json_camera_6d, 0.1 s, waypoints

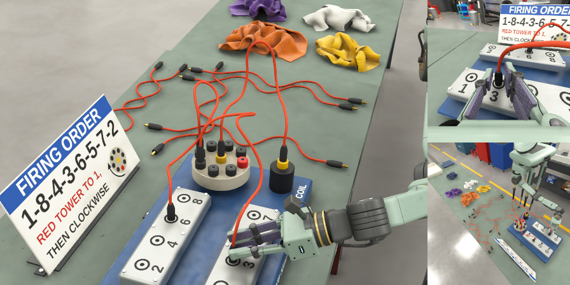R 48 197 1123, -93 25 26, 8 -55 83, 23. Base. Camera 911, 0 -82 -57
{"arm": {"position": [0.048, 0.197, 1.123], "rotation": [-0.352, -0.795, -0.494, 0.085, -0.553, 0.829], "gripper": 0.023}, "base": [0.000, 0.000, 0.000]}

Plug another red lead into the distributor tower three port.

{"arm": {"position": [0.068, 0.189, 1.117], "rotation": [-0.353, -0.797, -0.490, 0.084, -0.548, 0.832], "gripper": 0.023}, "base": [0.000, 0.000, 0.000]}
